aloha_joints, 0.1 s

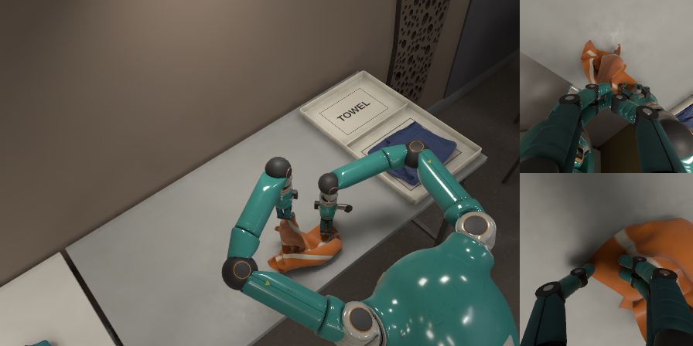R joints 112 45 -82 95 94 -80 -61, 497 -33 818, -3 3 -100, -72 69 4, 33, tips 0 -25 145, 12 25 147, -12 25 147. L joints 130 67 -71 97 -65 99 13, 490 138 1058, 0 -10 -99, 64 -76 8, 0, tips 0 4 144, 12 -2 147, -12 -1 146. Torso joints 384. Base. Camera -257 657 2367, 55 -32 -77, -57 -82 -7
[2.261, 1.164, -1.246, 1.689, -1.134, 1.724, 0.232, 0.00, 0.000, 0.004, 0.144, 0.012, -0.002, 0.147, -0.012, -0.001, 0.146, 1.950, 0.779, -1.429, 1.664, 1.633, -1.403, -1.070, 0.26, 0.000, -0.025, 0.145, 0.012, 0.025, 0.147, -0.012, 0.025, 0.147, 0.384, 0.000, 0.000, 0.000]

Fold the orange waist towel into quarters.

[2.261, 1.164, -1.246, 1.688, -1.134, 1.725, 0.231, 0.00, 0.000, -0.021, 0.128, 0.012, 0.021, 0.134, -0.012, 0.020, 0.134, 1.945, 0.776, -1.433, 1.663, 1.627, -1.398, -1.070, 0.27, 0.000, -0.026, 0.146, 0.012, 0.025, 0.147, -0.012, 0.025, 0.147, 0.384, 0.000, 0.000, 0.000]
